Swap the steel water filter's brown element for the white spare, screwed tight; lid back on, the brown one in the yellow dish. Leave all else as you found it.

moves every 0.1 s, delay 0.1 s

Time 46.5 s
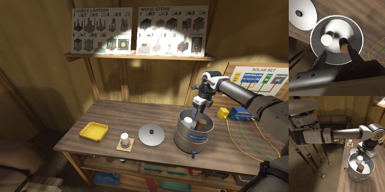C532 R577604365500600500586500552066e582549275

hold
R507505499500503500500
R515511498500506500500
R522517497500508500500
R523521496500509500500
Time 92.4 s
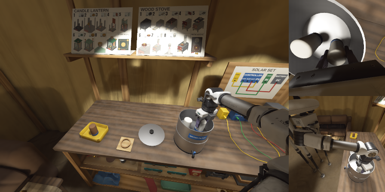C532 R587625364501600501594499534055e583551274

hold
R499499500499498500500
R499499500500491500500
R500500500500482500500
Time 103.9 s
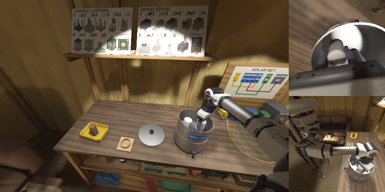C532 R587625364500600501413500451047e588566273

R500501500499555500500
R500501500499556500500e499497502
R500501500499556500500
R500501500498555500500
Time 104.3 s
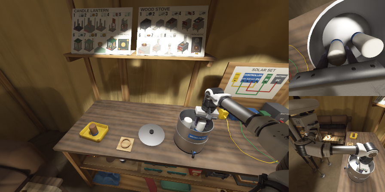C532 R587625364500600501405500532047e587564273

R500501500498555500500
R500501500499555500500
R500501500499555499500
R501501500499555499500
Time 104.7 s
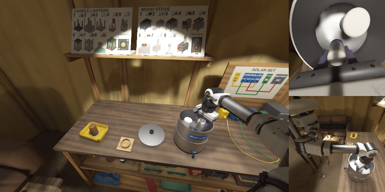C532 R587625364500600501460499591047e587561273

R501501500498555500500
R501501500498556500500
R501500500498556499500
R501500499498555500500
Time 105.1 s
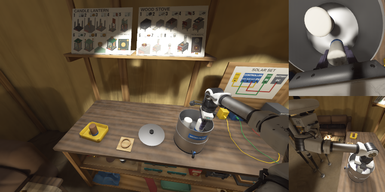C532 R587625364500600501541499591047e585557273

R501500499498553500500
R500500499498543500500
R500500499498530500500
R500500499498516500500
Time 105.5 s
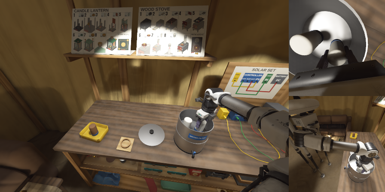C532 R587625364500600502590499543047e583552274

hold
hold
R500500499499500501511
hold
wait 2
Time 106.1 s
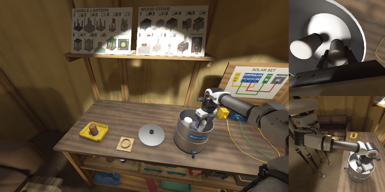C532 R587625364500600501594499535047e583551274

hold
hold
R500500501499498500500
R500500500500492500500
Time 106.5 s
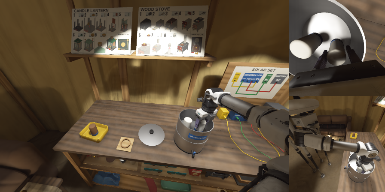C532 R587625364500600501594500535058e583551274

R500501500500482500500
R500501500500466500500
R500500500500452500500
R500500500500447501500
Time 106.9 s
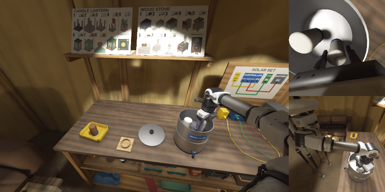C532 R587626364500600500580500560058e584553274

R500500500501445501500
R500500500501445501500
R500500500500445500500
R500500501500445500500
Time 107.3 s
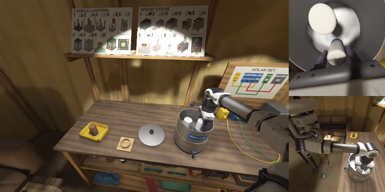C532 R587626364500600500511500599058e585557273

R500500500501445500500
R500500500501445501500
R500500500500445501500
R499500500500444500500
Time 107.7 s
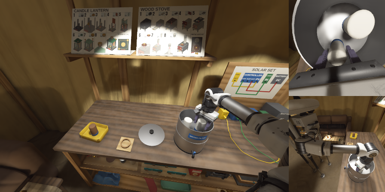C532 R587625364500600500434500575058e587561273

R500500500501444500500
R500500500501445501500
R500501500500445501500
R500500500500445500500
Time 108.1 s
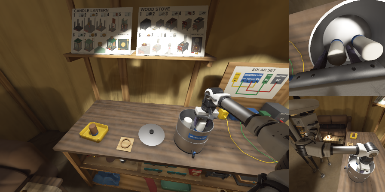C532 R587625364500600500400500501058e588565273

R500500500500445500500
R500500500500445501500
R500500501501445501500
R500500500501445501500
